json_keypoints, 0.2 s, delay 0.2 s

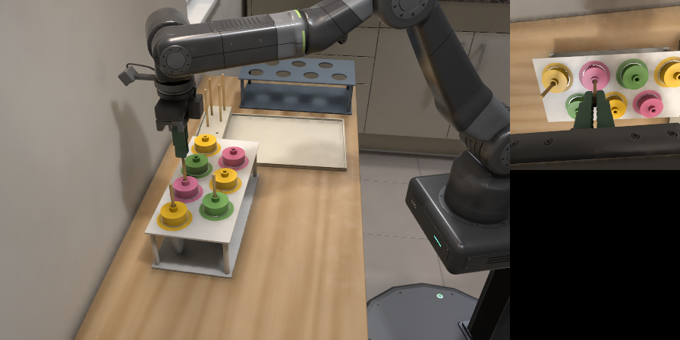R 711 -17 203, 0 0 -100, -29 -96 0, 4. Base. Camera 695 778 737, -12 -79 -60, -99 16 -1
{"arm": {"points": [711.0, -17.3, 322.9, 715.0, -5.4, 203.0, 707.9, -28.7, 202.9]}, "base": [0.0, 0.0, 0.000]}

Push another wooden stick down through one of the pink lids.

{"arm": {"points": [711.3, -17.6, 293.6, 718.0, 3.8, 173.6, 705.0, -38.7, 173.6]}}
